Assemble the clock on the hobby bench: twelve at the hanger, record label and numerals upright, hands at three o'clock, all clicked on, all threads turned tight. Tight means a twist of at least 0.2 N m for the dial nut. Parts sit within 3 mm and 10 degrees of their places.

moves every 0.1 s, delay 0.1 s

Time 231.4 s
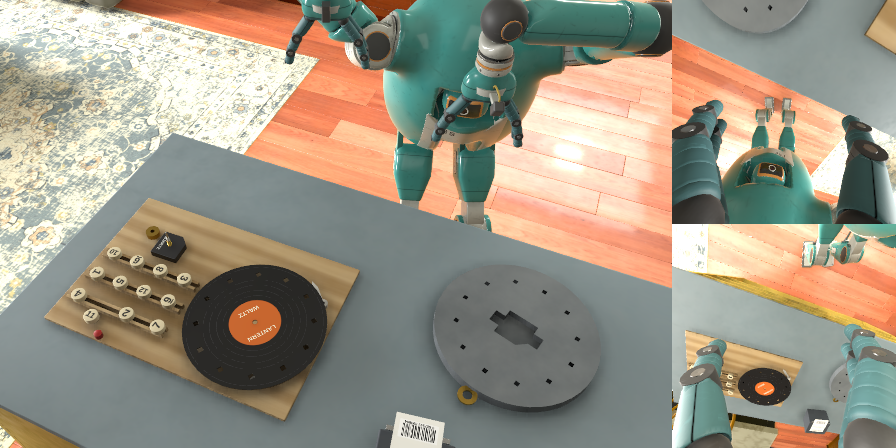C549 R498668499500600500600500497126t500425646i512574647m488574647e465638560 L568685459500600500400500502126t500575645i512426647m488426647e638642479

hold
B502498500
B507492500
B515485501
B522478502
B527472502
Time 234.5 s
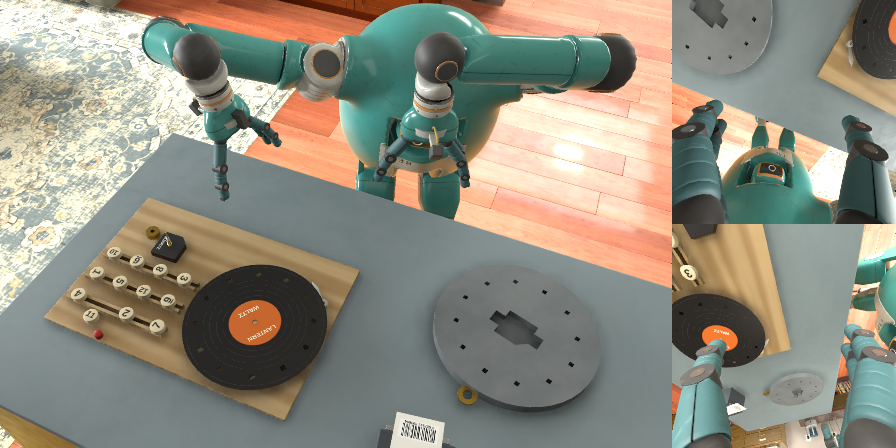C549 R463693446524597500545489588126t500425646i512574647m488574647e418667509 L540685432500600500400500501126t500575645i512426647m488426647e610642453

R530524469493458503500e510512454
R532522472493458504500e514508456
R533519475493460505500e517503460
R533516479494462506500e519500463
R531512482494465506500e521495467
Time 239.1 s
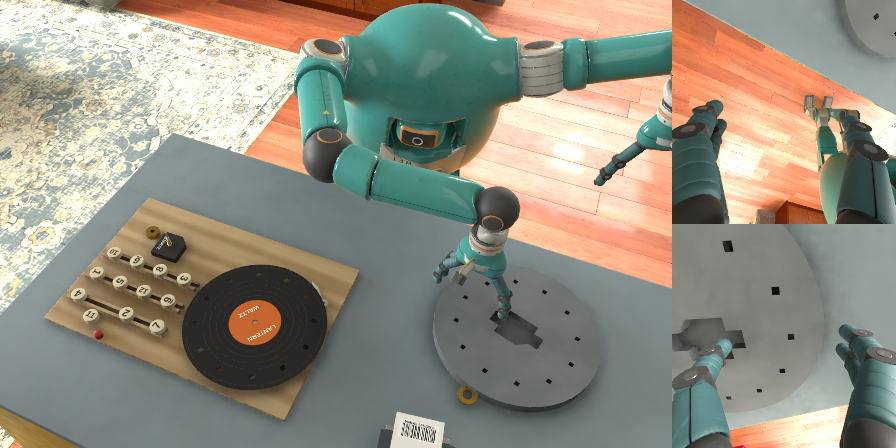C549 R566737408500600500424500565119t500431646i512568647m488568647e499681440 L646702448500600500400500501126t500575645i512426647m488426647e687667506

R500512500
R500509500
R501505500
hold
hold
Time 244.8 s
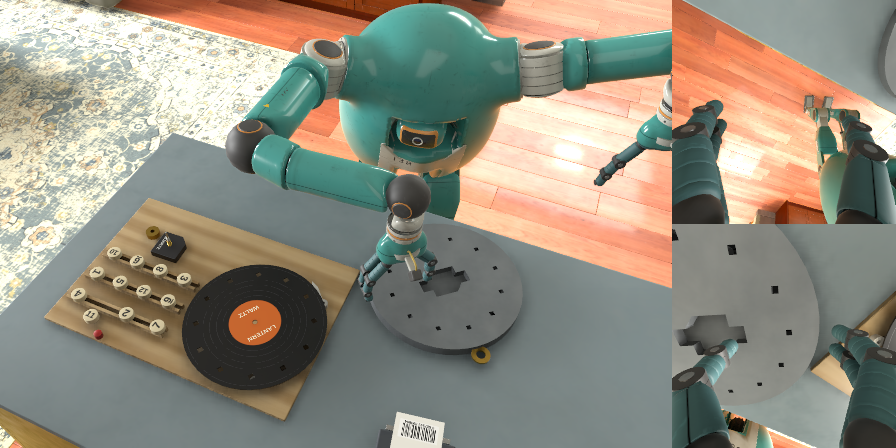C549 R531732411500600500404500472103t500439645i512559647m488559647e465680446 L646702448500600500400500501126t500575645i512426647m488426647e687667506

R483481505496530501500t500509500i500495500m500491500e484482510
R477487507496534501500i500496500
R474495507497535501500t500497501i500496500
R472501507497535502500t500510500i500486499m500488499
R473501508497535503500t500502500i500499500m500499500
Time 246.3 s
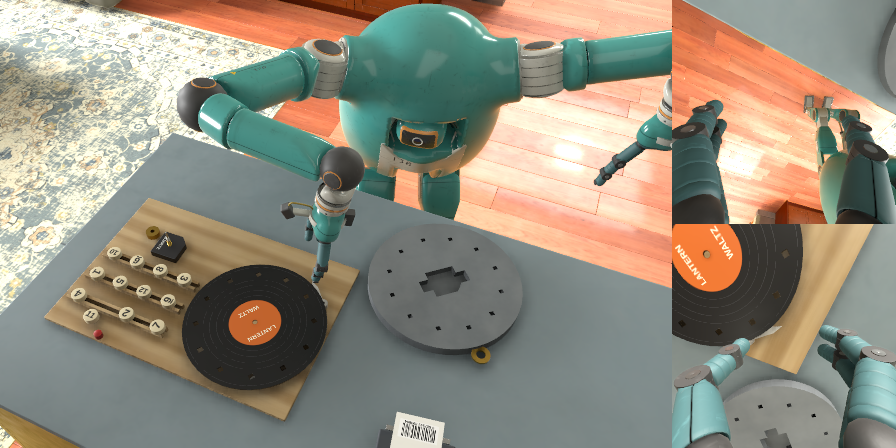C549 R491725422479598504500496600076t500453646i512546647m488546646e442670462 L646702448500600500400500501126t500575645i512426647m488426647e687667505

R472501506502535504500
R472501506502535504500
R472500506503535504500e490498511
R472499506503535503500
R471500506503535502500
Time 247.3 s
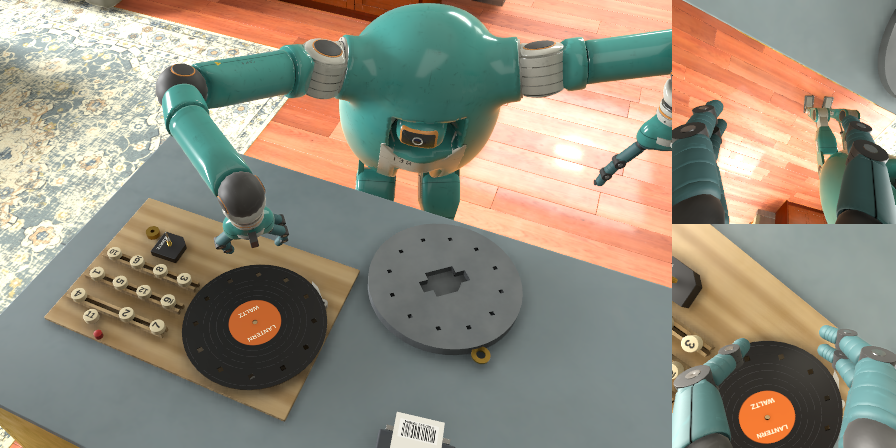C549 R461725430497593536597493524076t500453646i512546647m488546646e430671475 L646702448500600500400500501126t500575645i512426647m488426647e687667506

R470501507504535500500
R470501507504535499500
R471500508503535498500
R471500508503534498500
R471500509503534498500
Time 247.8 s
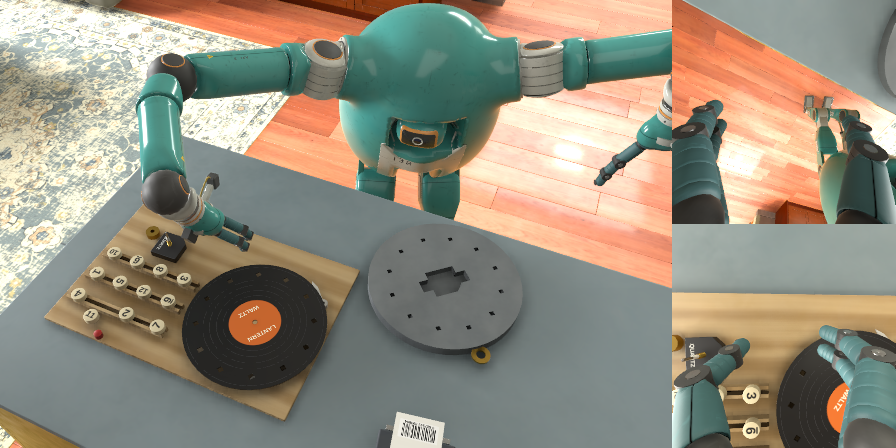C549 R446725433524590536591492459076t500453646i512546647m488546646e423672486 L646702448500600500400500501126t500575645i512426647m488426647e687667506

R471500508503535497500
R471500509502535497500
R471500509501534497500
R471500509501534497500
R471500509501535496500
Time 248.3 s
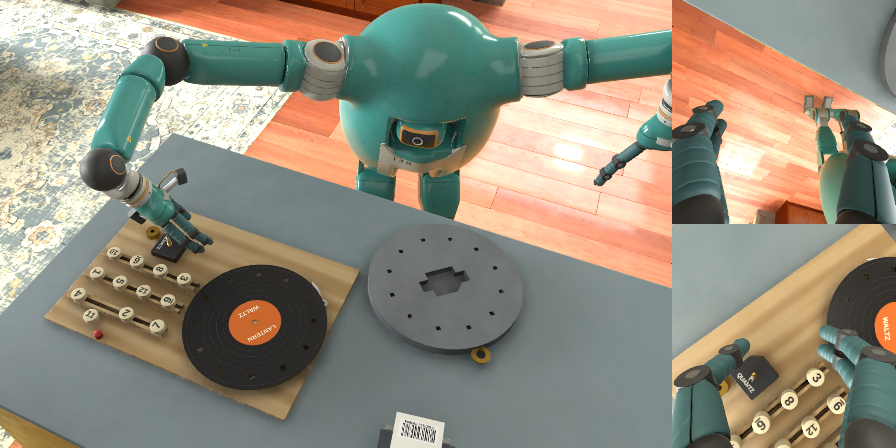C549 R431725438547587517547491412077t500453646i512546647m488546646e418672501 L646702448500600500400500501126t500575645i512426647m488426647e687667506

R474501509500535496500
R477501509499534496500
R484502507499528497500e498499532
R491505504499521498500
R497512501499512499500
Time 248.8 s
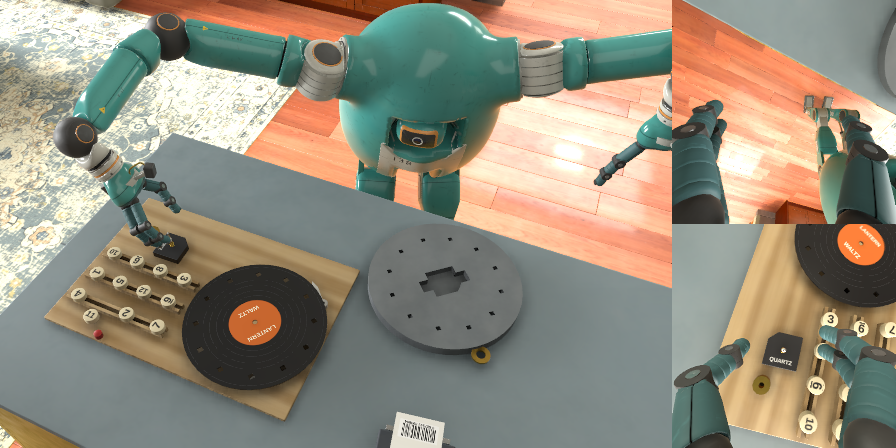C549 R418725441554583485487490401077t500453646i512546647m488546646e416670519 L646702448500600500400500501126t500575645i512426647m488426647e687667506

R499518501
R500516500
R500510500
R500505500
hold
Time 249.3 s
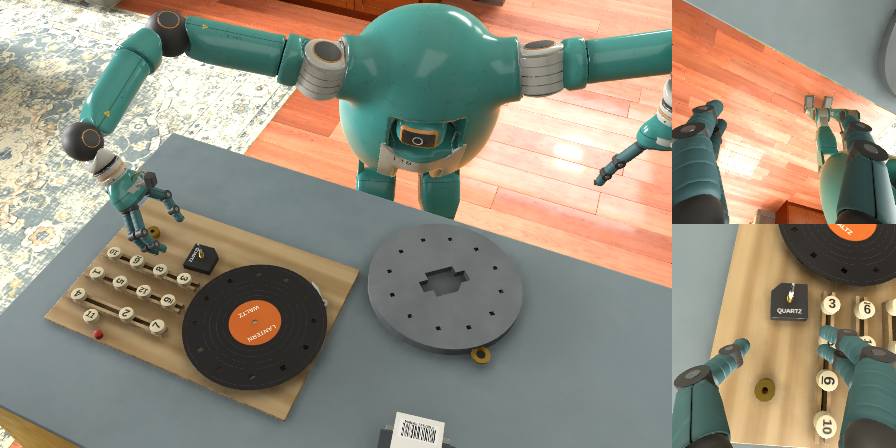C549 R417732441553582478476490403077t500453646i512546647m488546646e416670521 L646702448500600500400500501126t500575645i512426647m488426647e687666506

hold
hold
R499493500
R499487500
R500486500
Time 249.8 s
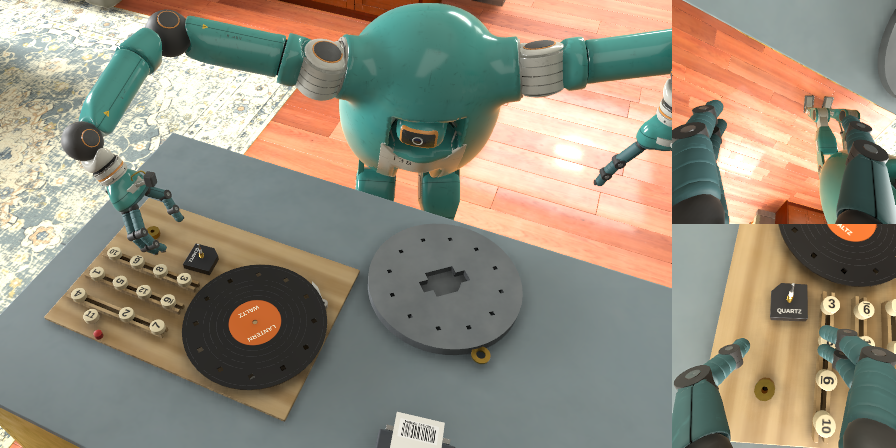C549 R417731441553582478476490403077t500453646i512546647m488546646e416670521 L646702448500600500400500501126t500575645i512426647m488426647e687666506

R502489499
R506494498500499500500
R512498495500498500500
R519500492500498500500
R523500490500498500500
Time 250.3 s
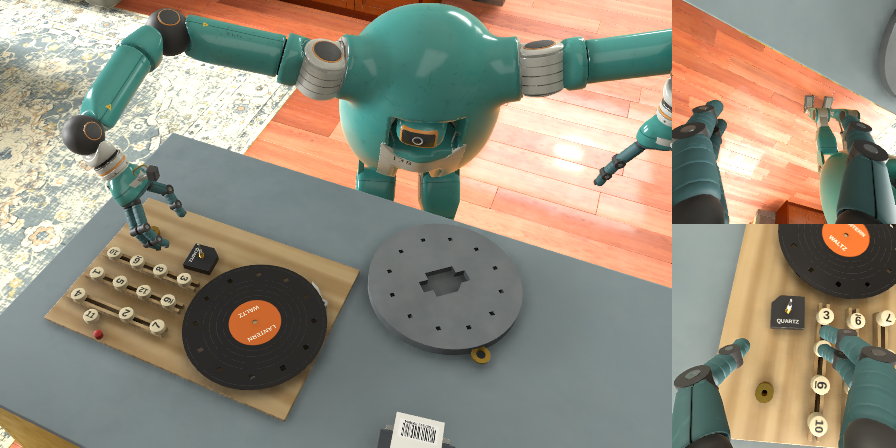C549 R421727440553582479478490403077t500453646i512546647m488546646e416670522 L646702448500600500400500501126t500575645i512426647m488426647e687666506

R524500489500498500500
R523500490500498500500e503492491
R520500491500498500500e504489491
R519501493500497499500e504489491
R512501495e503493494
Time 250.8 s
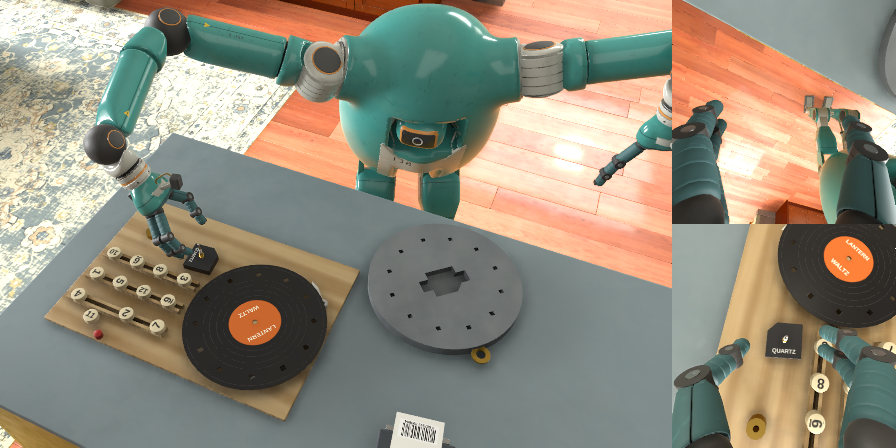C549 R433727435554582481482490402077t500453646i512546647m488546646e417667518 L646702448500600500400500501126t500575645i512426647m488426647e687667505

R504503498
R501508500
R500513500
R500513500
R500509500
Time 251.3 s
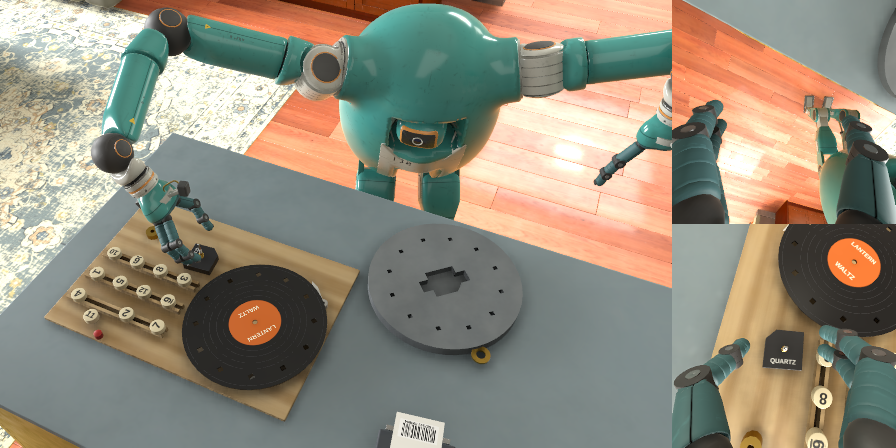C549 R435731434555582482483490402077t500453646i512546647m488546646e417666516 L646702448500600500400500501126t500575645i512426647m488426647e687667505

hold
hold
hold
R500502500
R501505500500501500500
R501510500
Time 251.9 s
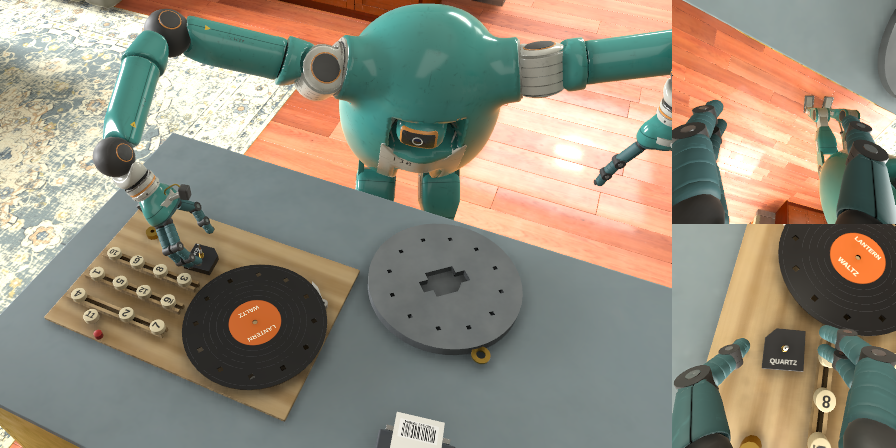C549 R435733434555582482483490402077t500453646i512546647m488546646e417667516 L646702448500600500400500501126t500575645i512426647m488426647e687667505

R501513500
R500514500
R500513501
R500510501
R499508500
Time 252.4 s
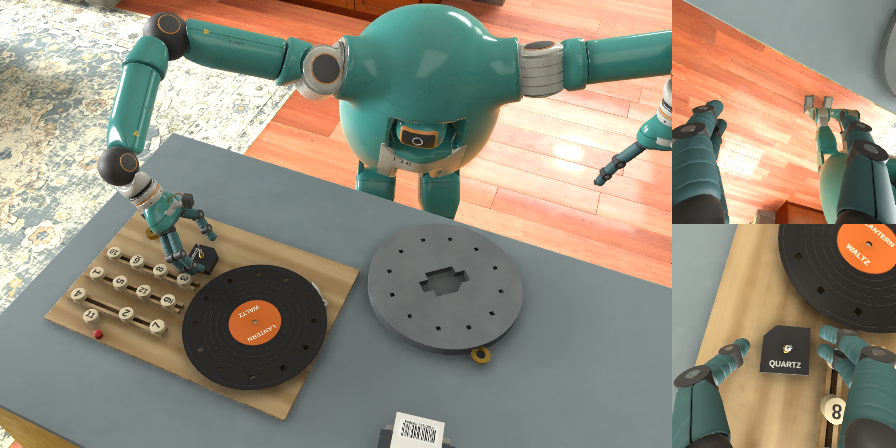C549 R435739434555582481482490402076t500453646i512546647m488545646e417668515 L646702448500600500400500501126t500575645i512426647m488426647e687667505

R499506499m500503500
Rm500505500
hold
Rm500507501
Rt500504500i500496500m500497501
Rt500512500i500488500m500488500
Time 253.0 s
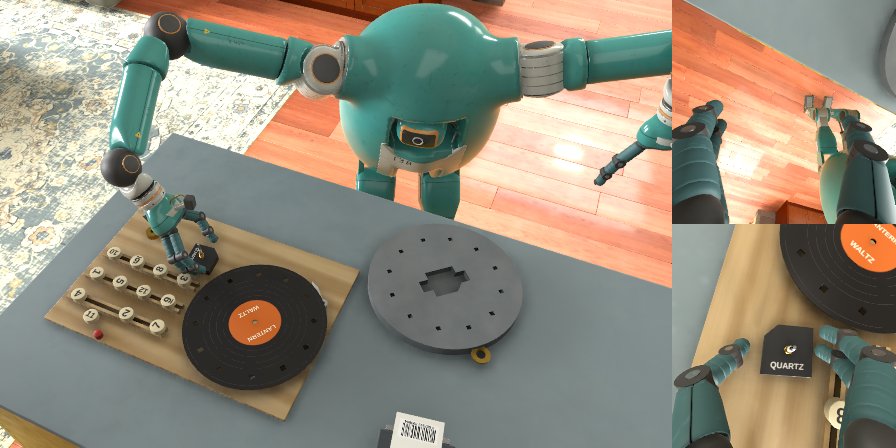C549 R435740434554582480482488402075t500453646i512546647m488543646e417668515 L646702448500600500400500501126t500575645i512426647m488426647e687667505

Ri500488500
Rt500511500i500488500m500501500
Rt500505499i500497500m500496499
Rt500517496i500490498m500485497
R499501500501500500500t500528490i500481495m500474493
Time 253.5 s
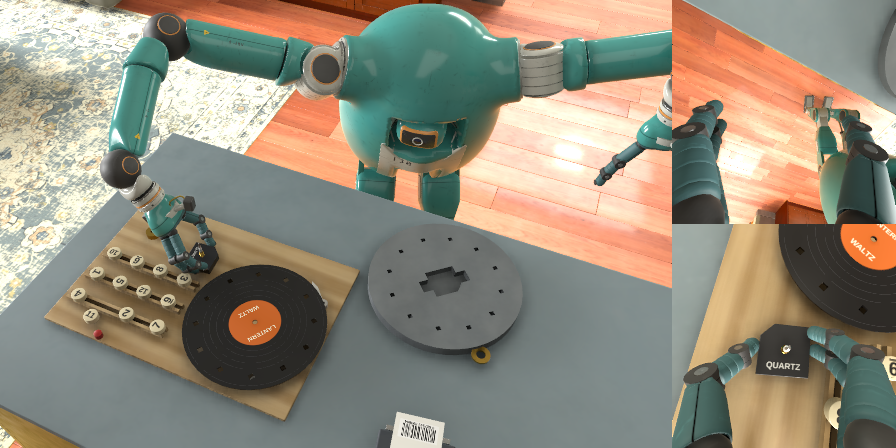C549 R435741434554582481482489402053t500464646i512533647m488536647e417668514 L646702448500600500400500501126t500575645i512426647m488426647e687667505

Rt500529489i500480494m500472492
R499500499t500531489i500482495m500466491
R499495499t500525493i500493499m500470494
R499488498t500518496i500503502m500474495
R500476499500498500500t500509499i500510504m500476496
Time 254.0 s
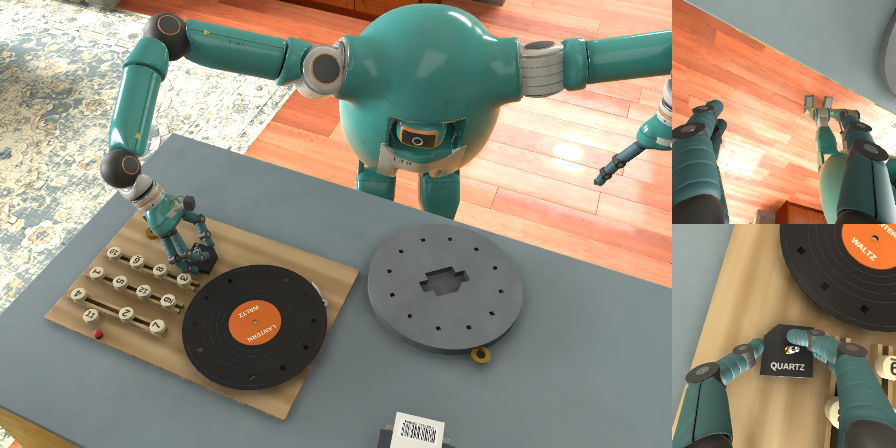C549 R435740434554582481482489402036t500472644i512510641m488539647e417668515 L646702448500600500400500501126t500575645i512426647m488426647e687667505

R502468499500495500500t500505500i500512504m500479497
R507475497500485500500t500503500i500511503m500482498
R512488494501475500500t500503499i500508501m500485497
R519497491501468500500t500503499i500506501m500488498
R525499490500465500500t500503499i500505500
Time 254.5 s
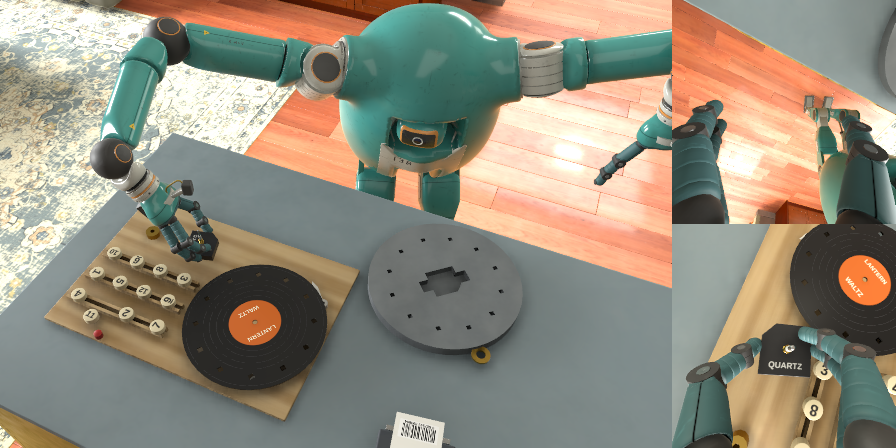C549 R438729433557582493503490401046t500467646i512524646m488536648e417670510 L646702448500600500400500501126t500575645i512426647m488426647e687667505

R529500490500465499500t500508499i500501500m500486498e507523456
R530500490500465500500t500514497i500495499m500483496e512518454
R531500490500465500500t500521495i500489498m500478495
R531500491501465500500t500521494m500477494 L500500500
R531499492500465500500t500518496i500495499m500479496
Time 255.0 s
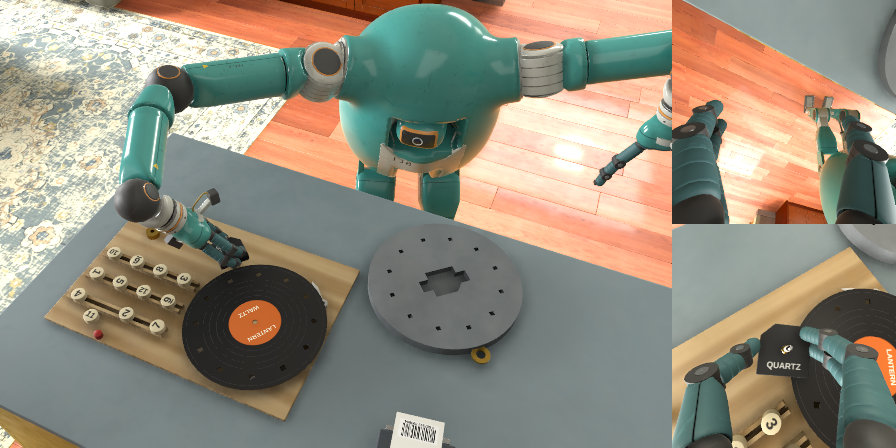C549 R452729429549582529563490423045t500467645i512523645m488535647e421682487 L646702448500600500400500501126t500575645i512426647m488426647e687667505

R531500492500465500500t500512497i500502500m500482496e525502462
R531500493500465500500t500508499i500506501m500484497e527494465
R531500493500465500500t500505500i500508502m500486498e530486466
R531501494500465500500t500504500i500507502m500487498e531482470
R531499494500465500500i500504501e533479472
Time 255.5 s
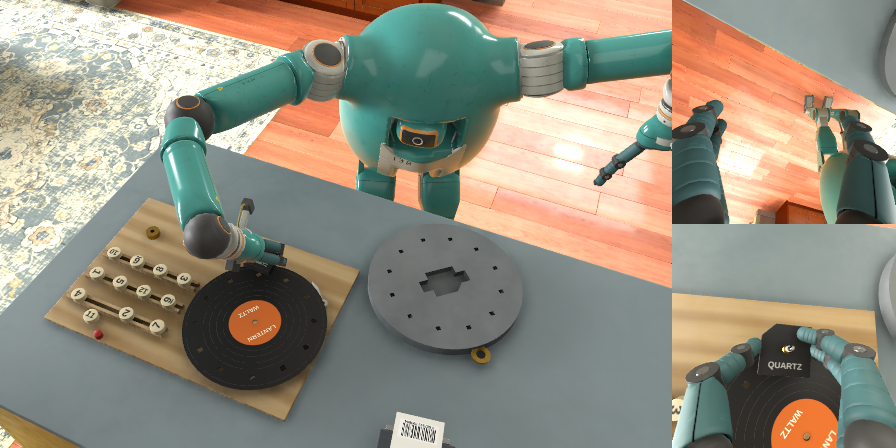C549 R468729425521582553597490478046t500467646i512523645m488536647e435682466 L646702448500600500400500501126t500575645i512426647m488426647e687667505

R531499495500465500500t500507498i500501500m500486497e533483475
R531500495500465500500t500510498i500498499m500484497e534483478 Le500500501
R531501495500466500500t500512497i500496499m500483497e536481481
R531500496500465500500t500514497i500495499m500482496e537477485
R531499496499465499500e537475488
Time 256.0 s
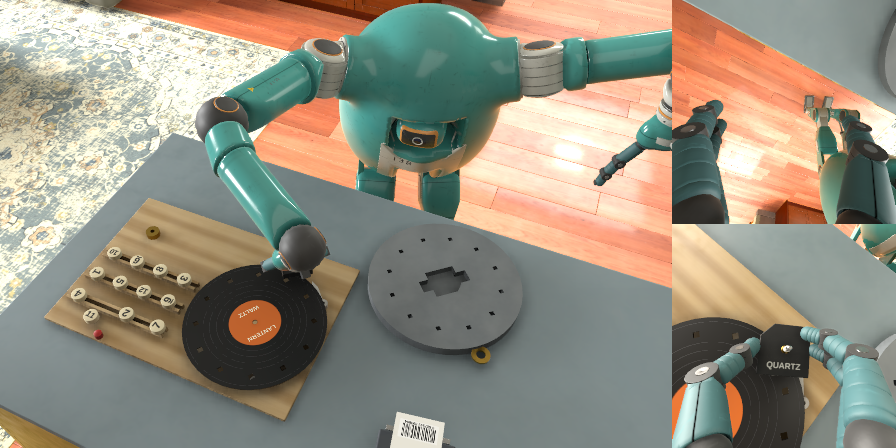C549 R484729423484582555591490541047t500466646i512525645m488535647e454672453 L646702448500600500400500501126t500575645i512426647m488426647e687666506

R531500498500465500500i500499500m500484497e537475492
R531498498500465500500t500511498i500501500m500485497e539472495
R530500498500465500500t500510498i500502500m500486497e538472499
R530499498500465499500t500509499i500503501e532479500
R530500499500465499500t500508499
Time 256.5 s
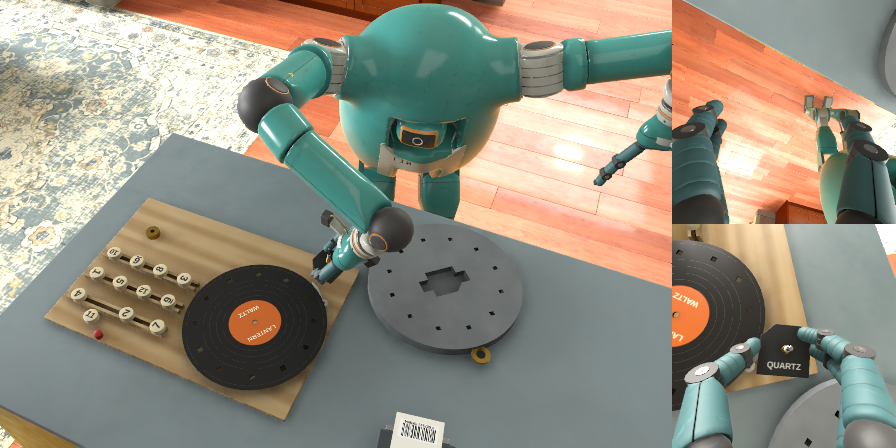C549 R500728421453582534546490588046t500466646i512523645m488535647e474658449 L646702448500600500400500501126t500575645i512426647m488426647e687667505

R530500499500465500500t500510498i500501500m500484497
R530500499500466500500i500499500
R530500500500466499500t500511498
R530500500500465499500m500484497
R529499500500465500500m500485498
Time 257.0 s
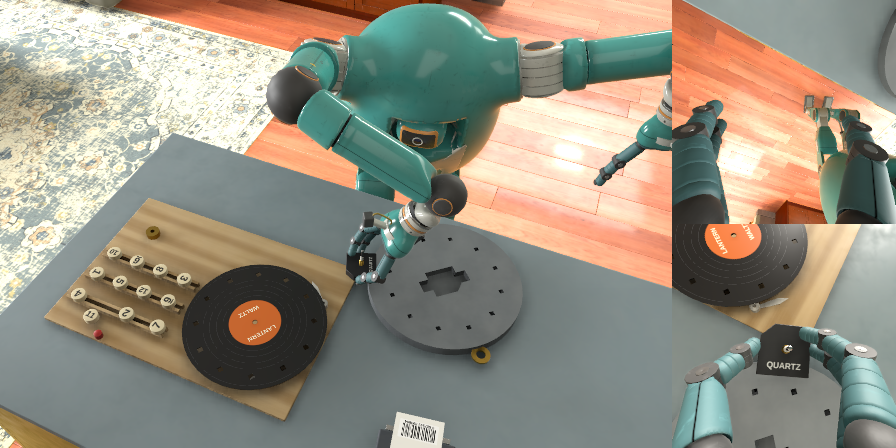C549 R517728419443582495477490597046t500466646i512524646m488535647e487653449 L646702448500600500400500501126t500575645i512426647m488426647e687667505

R529499501500465500500t500510498e510492503
R529500501500465499500i500501499m500486497
R528500501500465499500t500509498i500501500m500486497e501498501
R528500501500465500500t500508498i500502500e498501500
R528500501500465500500t500510498i500501500m500484497e497501500
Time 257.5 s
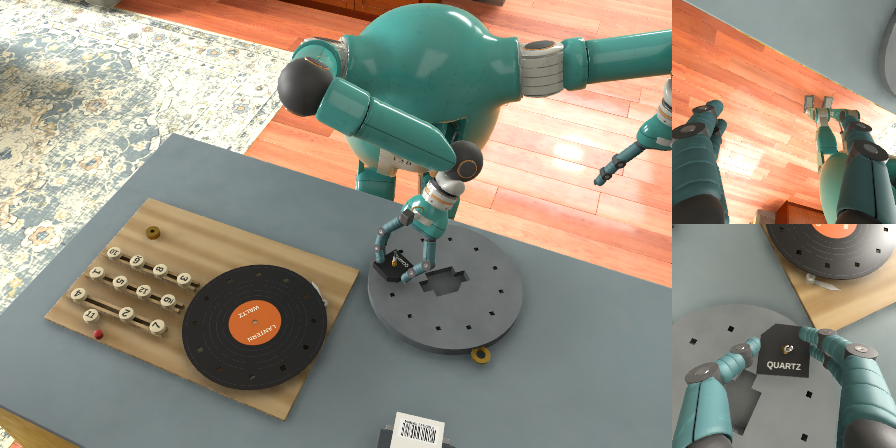C549 R532728419456582463426490567046t500466646i512524645m488535647e489651450 L646702448500600500400500501126t500575645i512426647m488426647e687667506

R528500501500465500500t500512498i500498500m500483497e496499501
R527499501500466499500t500514497i500496499m500481496e492498502
R527500501500465499500t500515497e490501501
R526500501500465500500t500514497m500483496e487502500
R523502501500465500500t500512498i500501500m500484497e484504500
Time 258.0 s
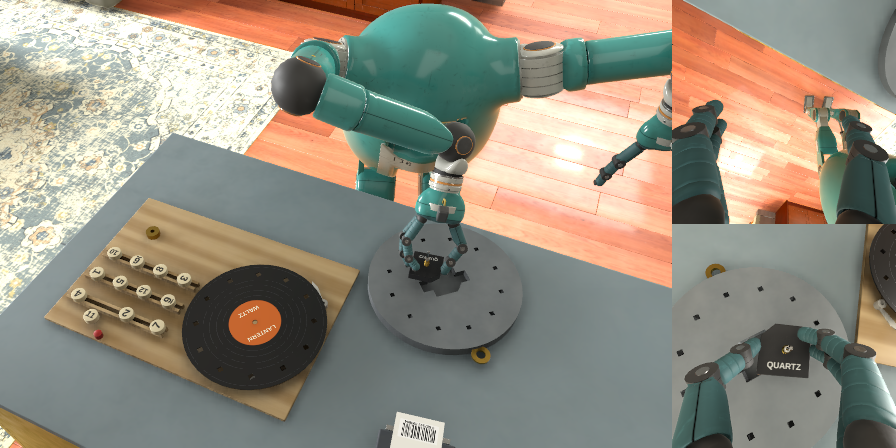C549 R547728419487582444401490509045t500466646i512522645m488535647e486651450 L646702448500600500400500501126t500575645i512426647m488426647e687667505

R518506501500467500500t500510498i500502501m500485497e481507500
R511513500500476500500t500508499i500503501
R505517500500486500500i500503501m500486498
R502515500501493499500t500508499
R500510500m500485497
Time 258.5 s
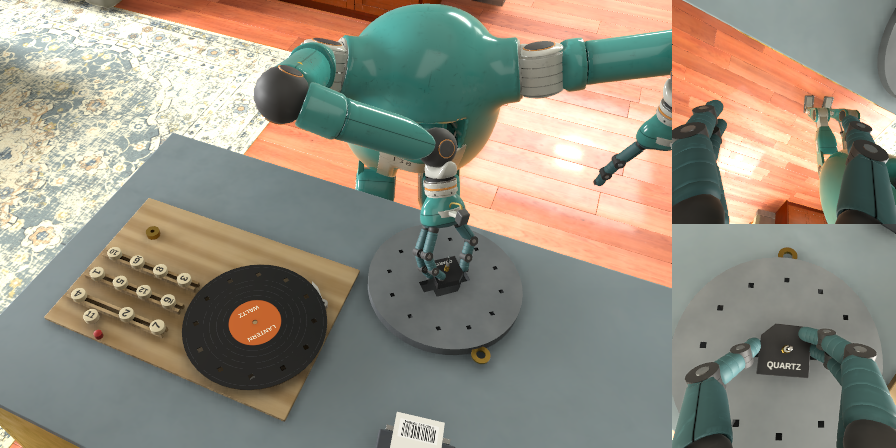C549 R556733419515582444409489460046t500466646i512524645m488535647e479655449 L646702448500600500400500501126t500575645i512426647m488426647e687667505

R499505500500500500500t500509498m500484497
Rt500510498i500499500
Rt500511498m500484497
hold
R500499500501500500500t500510498m500485497
R500496500504500500500
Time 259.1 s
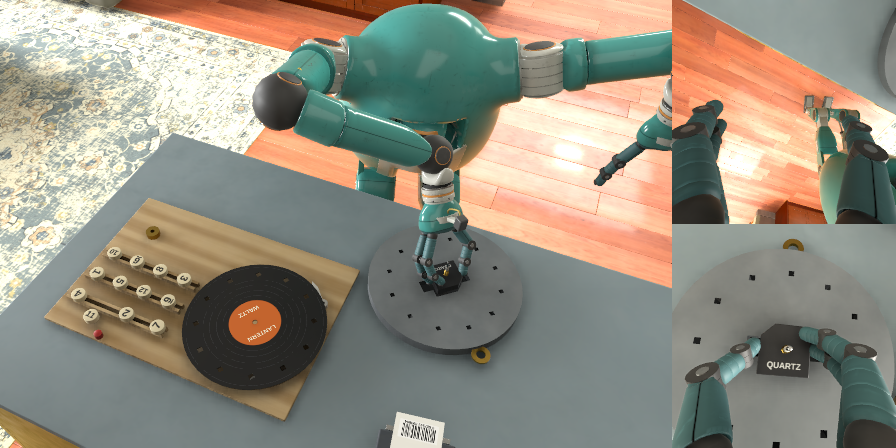C549 R556736419516582445410490458046t500466646i512524646m488535647e479657448 L646702448500600500400500501126t500575645i512426647m488426647e687667505

R500494499508499499500i500501500m500486498
R500496498509499497500t500509499
R499500498508499497500
R499503498505500498500t500509498m500485497
R500504499
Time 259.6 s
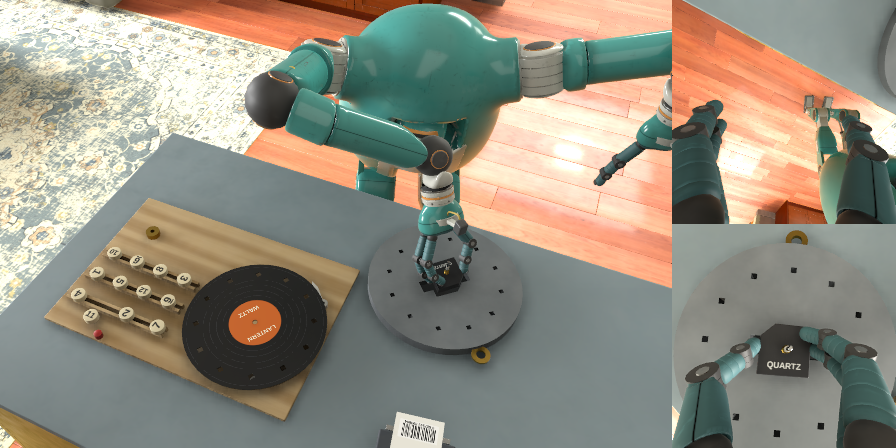C549 R556734419519587455410498456047t500466646i512525646m488535647e475657449 L646702448500600500400500501126t500575645i512426647m488426647e687667505

R499503497t500508498m500486497
R497502495498500501500t500509498m500485497
R498502497495500502500t500511498i500499500m500484497
R500503501493500503500t500513497i500498499m500483496
R500503502492500504500t500516497i500496499m500482497e513495499
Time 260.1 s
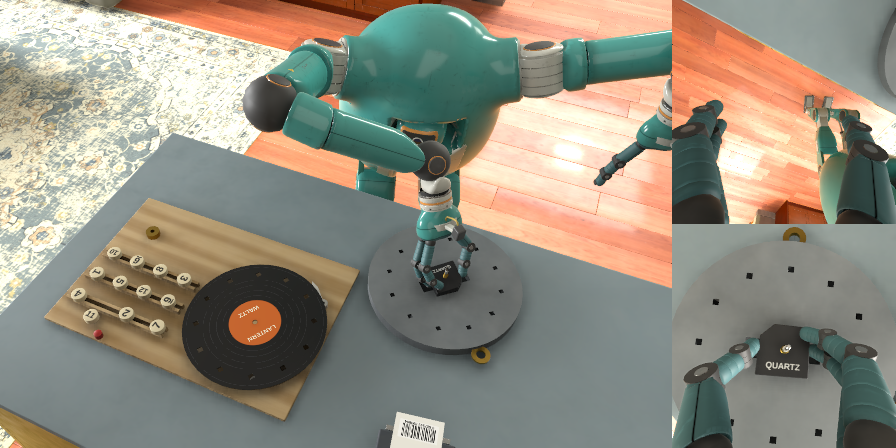C549 R556736417519587454410497456047t500465646i512525646m488534647e475658449 L646702448500600500400500501126t500575645i512426647m488426647e687667505

R500503502493500504500
R501503501495500503500t500515497
R500504501t500513497i500501500m500484496
R500505501t500511498i500502500m500485497
R500507502t500510498i500503500m500486497
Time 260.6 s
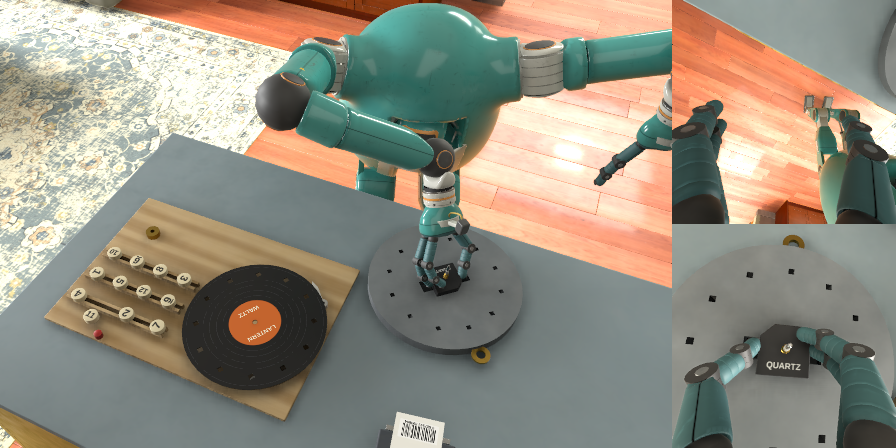C549 R556737418515582445411487457045t500466646i512522645m488535647e480657448 L646702448500600500400500501126t500575645i512426647m488426647e687667506

R500507502t500509499i500503501
R500506502t500510498i500501500m500484497
Rt500513498i500498500m500482497
R500504501t500514497i500497499
Rm500481496
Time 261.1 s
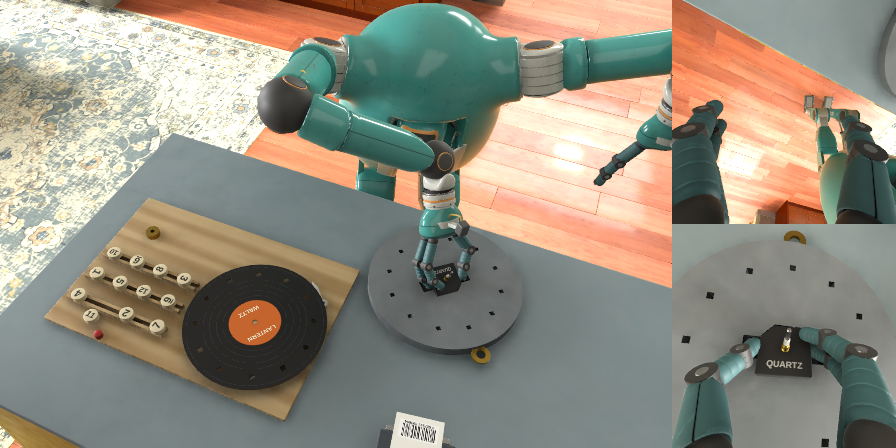C549 R556739418514582445411487457046t500466646i512524645m488535647e481658447 L646702448500600500400500501126t500575645i512426647m488426647e687667506

Rt500512498i500499500m500483497
Rt500510498i500501500m500484497
R499500501i500502501m500485498
R499495501t500509499
R499491501
R499489501m500483497
R500491500t500510498i500501500m500485497
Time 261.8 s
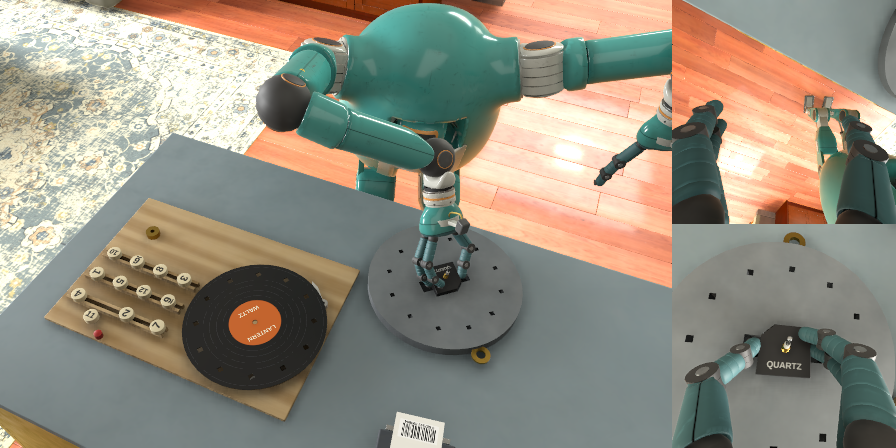C549 R556737419514583446411487457046t500466646i512524645m488535647e480657448 L646702448500600500400500501126t500575645i512426647m488426647e687667506

R501494500
R501496499
hold
hold
hold
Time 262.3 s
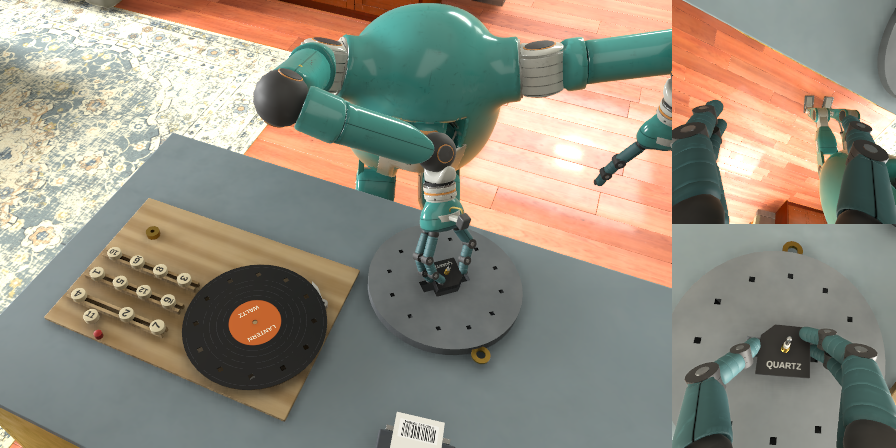C549 R556734418515583446411488457047t500466646i512525645m488535647e479656449 L646702448500600500400500501126t500575645i512426647m488426647e687667506

R500500501498500499500
R500500501496500498500
R499501501494500497500
R499502501492500495500e497504499
R499503501492500495500
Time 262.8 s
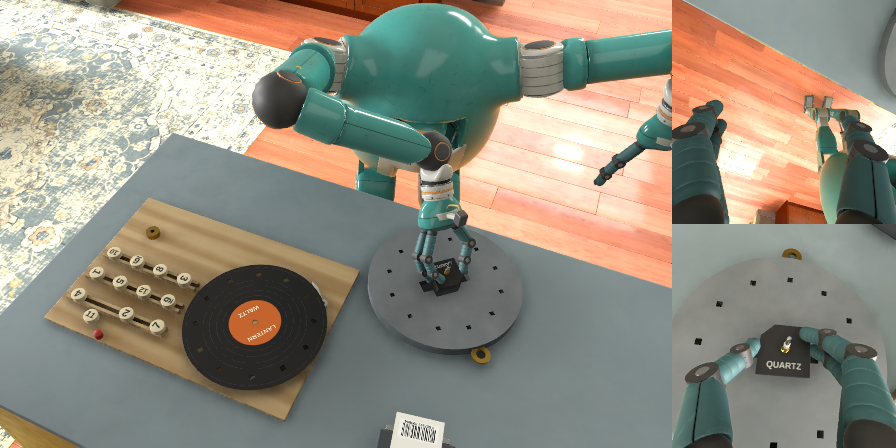C549 R556734419517578440410488458047t500466646i512525645m488535647e479657449 L646702448500600500400500501126t500575645i512426647m488426647e687667506

R500504501495500497500
R500503500497500499500
hold
R500500500500500500500
hold
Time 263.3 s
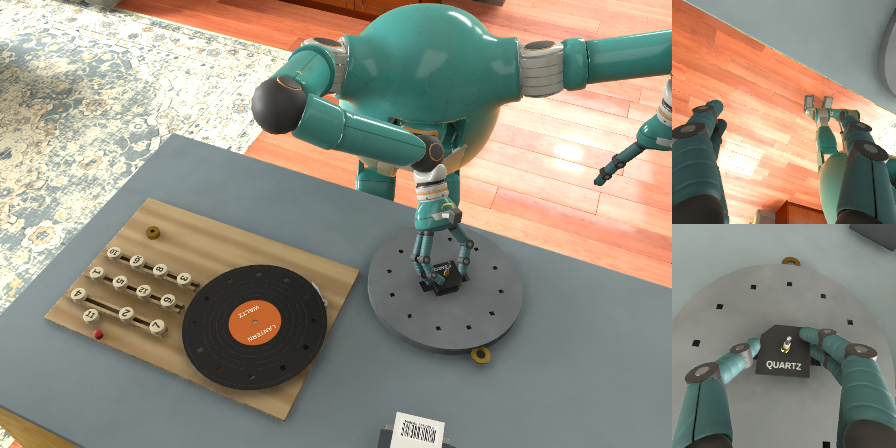C549 R556735419520573435410488459047t500466646i512525645m488535647e478659448 L646702448500600500400500501126t500575645i512426647m488426647e687667506

hold
R500498501503500498500
R500498501506500496500
R499499500507501495500
R499501499507500496500
R500503499505500497500
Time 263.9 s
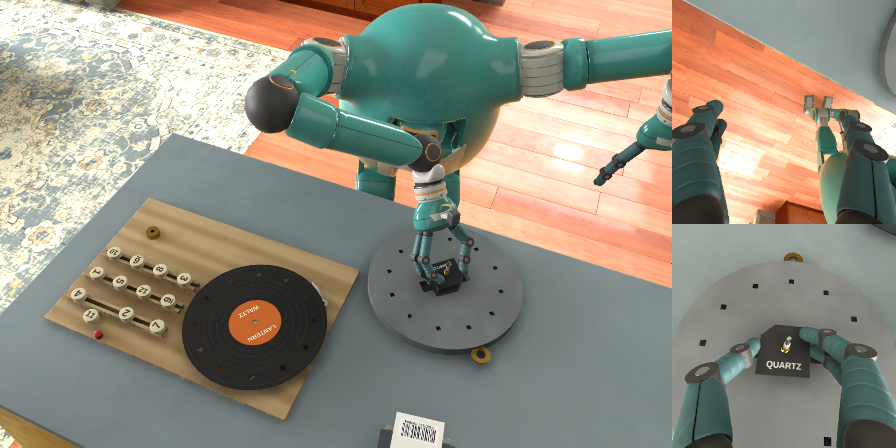C549 R556735419524576440409496459047t500466646i512525645m488535647e475659448 L646702448500600500400500501126t500575645i512426647m488426647e687667506

R500504499
R498503497500500500500
R497501495498500501500
R498502497496500502500
R500503500493500504500t500512498i500499500m500484497e511499497
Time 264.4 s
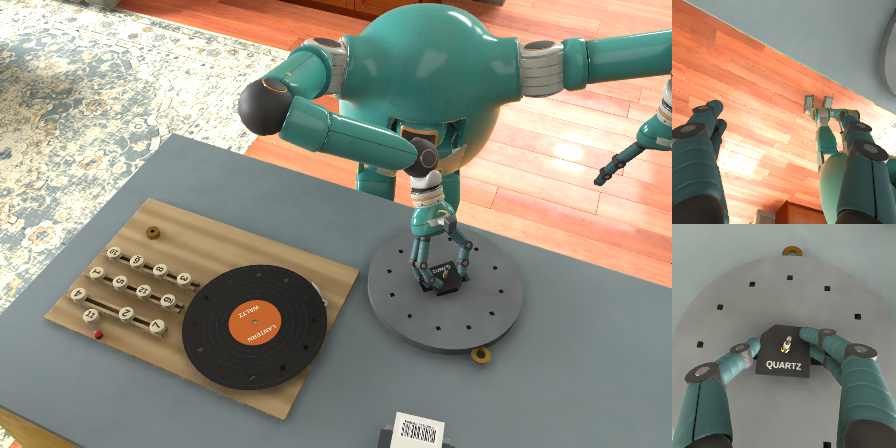C549 R556736418526578442409499458047t500465646i512525645m488534647e473660449 L646702448500600500400500501126t500575645i512426647m488426647e687667506

R500504501492500505500t500514497i500498499m500484497
R500504501493500504500t500515497i500497499m500483497
R500504501495500502500
R500504501i500499500
R500506501499500501500
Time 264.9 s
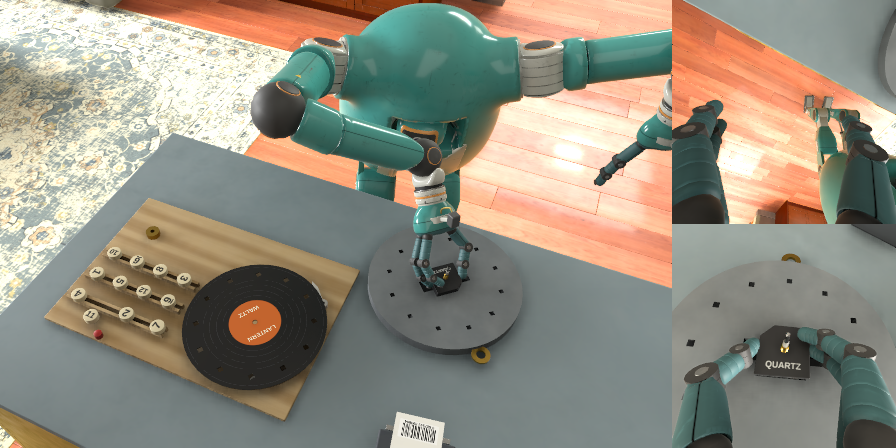C549 R556737418521572434410489459046t500465646i512522645m488534647e478661447 L646702448500600500400500501126t500575645i512426647m488426647e687667506

R500507502t500513497i500501500m500485497
R500508502t500512498i500502501
R500508502t500511498m500486497
Rm500485497
R499506501
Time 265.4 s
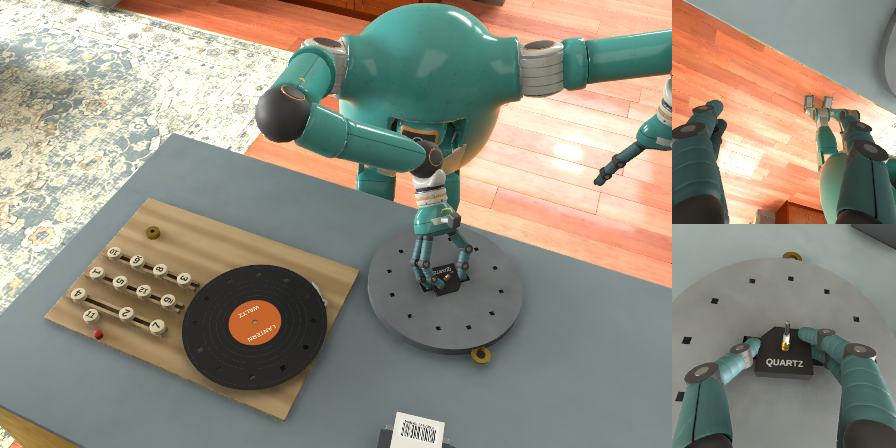C549 R556739418520571432410487459046t500466646i512524645m488535646e480662446 L646702448500600500400500501126t500575645i512426647m488426647e687667506

Rm500483497
hold
Rt500508499m500487499
Rt500503500m500496500
Rt500499500i500501500m500501500
Rt500498500i500502500m500502500
Rt500497500i500504500m500503500
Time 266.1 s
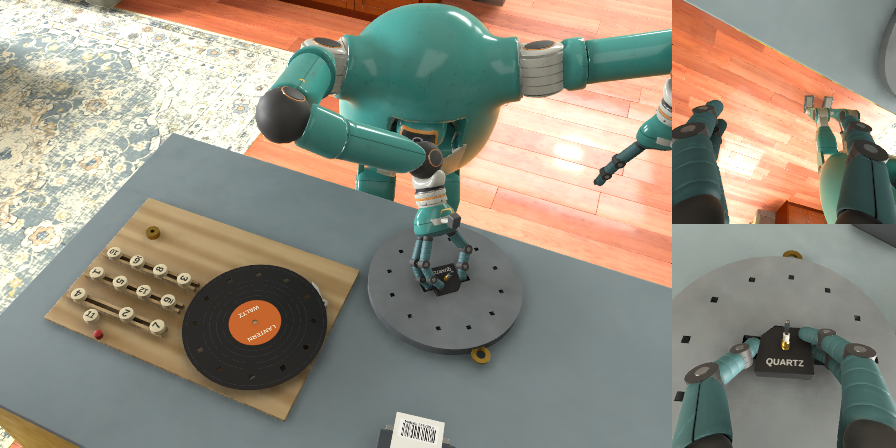C549 R556740419520571433410487459048t500465646i512524646m488536646e480663446 L646702448500600500400500501126t500575645i512426647m488426647e687667506

Rt500496500i500505500m500504500
Rt500495500i500514501m500504500
Rt500494500i500516501m500503500
Ri500510501
Rt500495499i500503500m500504500
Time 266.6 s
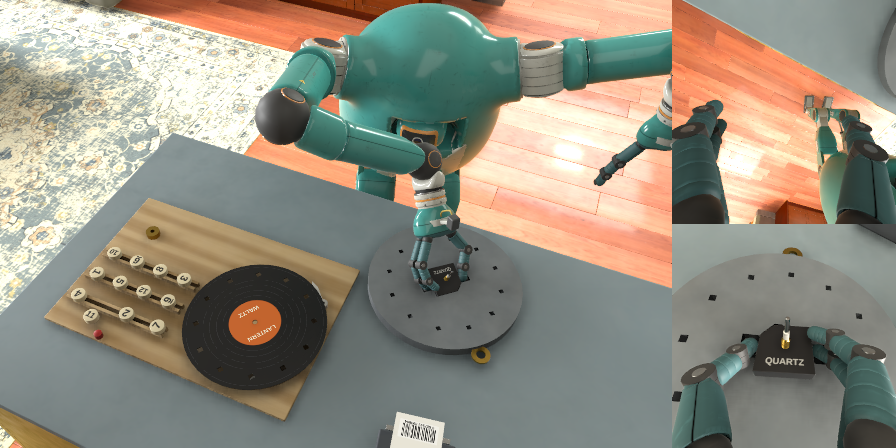C549 R556740419521571433410488459058t500462646i512536646m488538646e480663446 L646702448500600500400500501126t500575645i512426647m488426647e687667506

Ri500499500
Rt500494500m500505500
R500500500
R500498500m500506500
R500494500501500500500m500507501
R500487499507500502500t500495500m500507501e499481508
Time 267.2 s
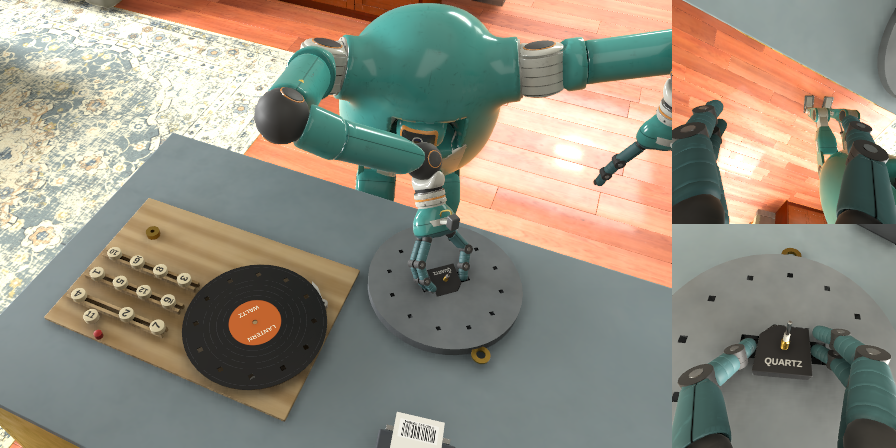C549 R556739418520572433410488459064t500459645i512539647m488541646e479662446 L646702448500600500400500501126t500575645i512426647m488426647e687667506

R500480498515500505500t500498500m500502500e496475511
R501475497522501507500t500508500i500495500m500494500e493484508
R501474497526501508500t500502500i500499500m500499500e497495503
R501476497529500509500t500505500i500496500m500496500
R501479497531500509500t500499500i500502500m500499500
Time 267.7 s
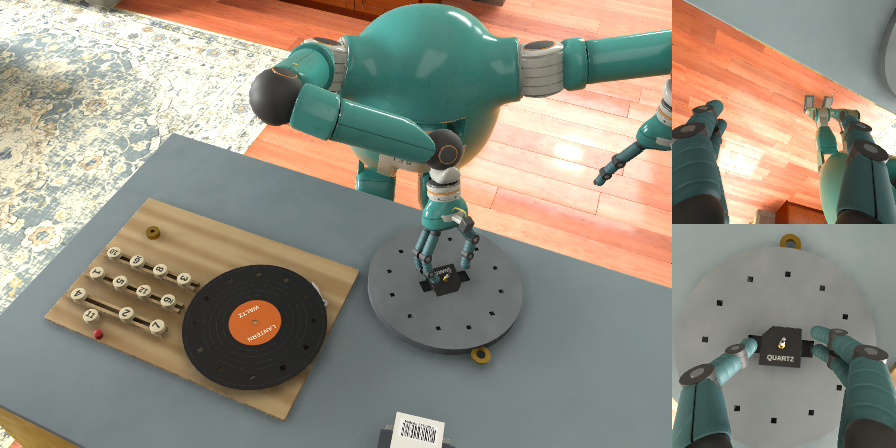C549 R556729418511592462410492457061t500460645i512537647m488540647e478655449 L646702448500600500400500501126t500575645i512426647m488426647e687667506

R502484498528500508500
R501490499522499506500t500499500m500499500
R501495500513499504500
hold
hold
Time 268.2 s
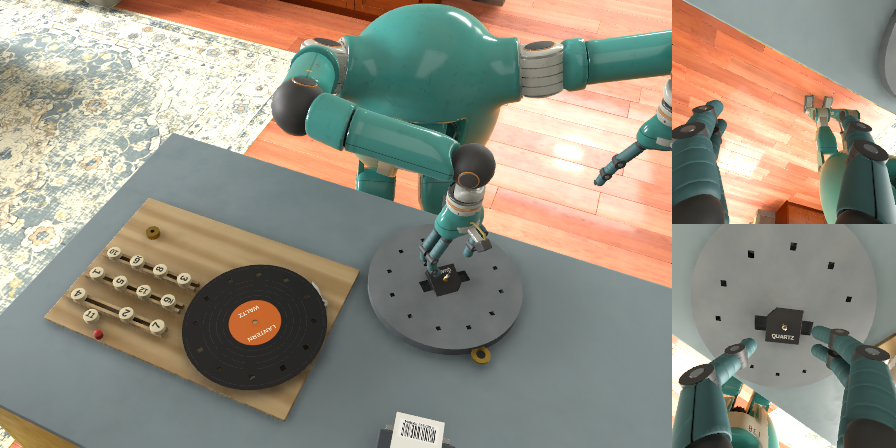C549 R556723418500600500411500454061t500460645i512538647m488539647e487658447 L646702448500600500400500501126t500575645i512426647m488426647e687667505

hold
R499501500497500499500t500499500i500502500m500501500
R500502501495500498500
R500506501491501497500
R500511501487501496500t500499500
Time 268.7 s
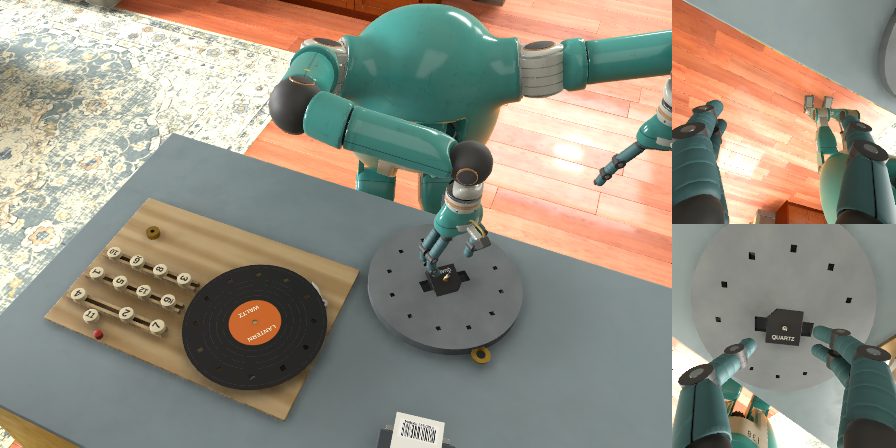C549 R556723418502600494411499454062t500460645i512540647m488539647e486658447 L646702448500600500400500501126t500575645i512426647m488426647e687667505

R500515502485500496500
R500517503485500496500e491494504
R501517503485500496500
R501514502486500496500
R500510502489500496500
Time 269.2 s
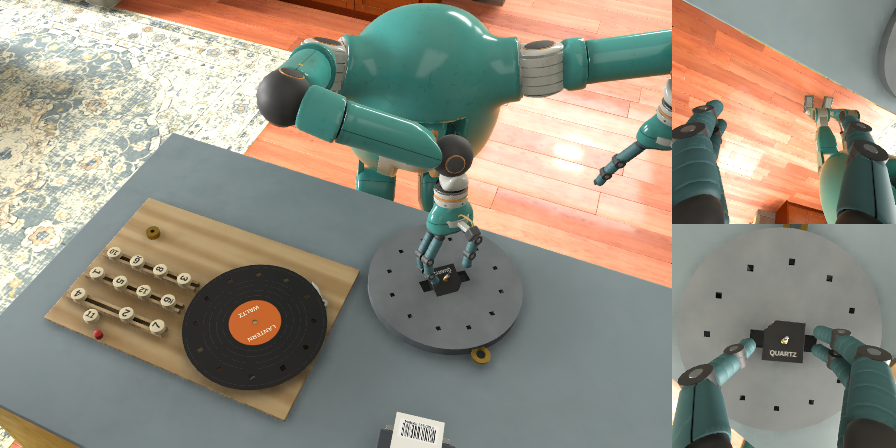C549 R556731419509594467410493456063t500459645i512540647m488539647e481655449 L646702448500600500400500501126t500575645i512426647m488426647e687667506

R500505501493500497500
R500502500496500499500
R500501500499500500500
hold
hold
